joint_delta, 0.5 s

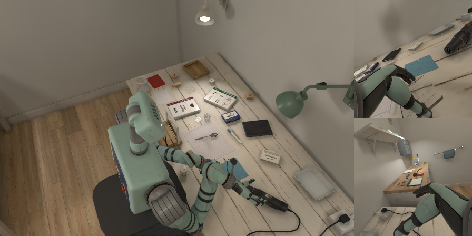R joints 22 -2 -13 144 -9 -134 143, 419 -273 318, 87 -8 -49, -11 -99 -3, 81, tips 13 -10 103, 18 89 104, 3 90 105. L joints 11 14 -44 114 9 -89 101, 394 34 29, 14 -32 -94, -96 -28 -5, 67, tips 13 8 104, 17 -72 105, 3 -71 105. Torso joints 269. Base. Camera -72 -748 1462, 23 64 -74, 92 -40 -6

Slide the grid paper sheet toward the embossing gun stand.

L500488513522516468490485t500490502i500506500m500505499 B500500500
